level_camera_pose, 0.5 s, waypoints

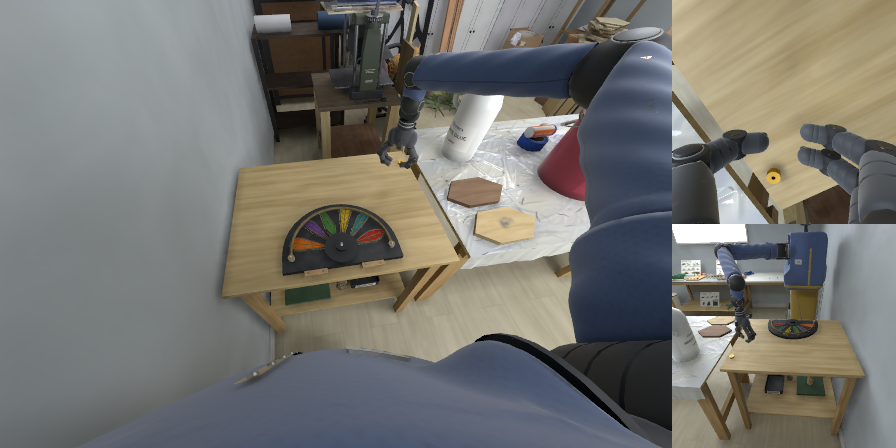R 256 641 786, -1 100 0, -92 -1 40, 34, tips 0 -29 159, 15 28 160, -15 28 160. Base. Head -4 54. Camera 723, 0 81 59, 100 0 0
R564660447499600500408499540034t500500500i500500500m500500500 B500500500 E500500

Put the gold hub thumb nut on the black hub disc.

R579667471500600500470499595034i500500501
